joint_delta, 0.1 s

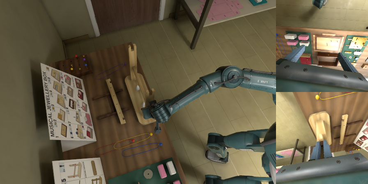R joints 102 -3 -120 45 93 -85 105, 635 -97 199, 23 -40 -89, 86 51 0, 11. L joints 66 82 -49 134 92 -102 71, 329 325 244, 13 5 -99, -35 94 0, 110. Torso joints 367. Base. Camera 609 253 1097, 11 -43 -90, -98 -21 -2

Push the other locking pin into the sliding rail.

R500498501497500499499519 B500500500
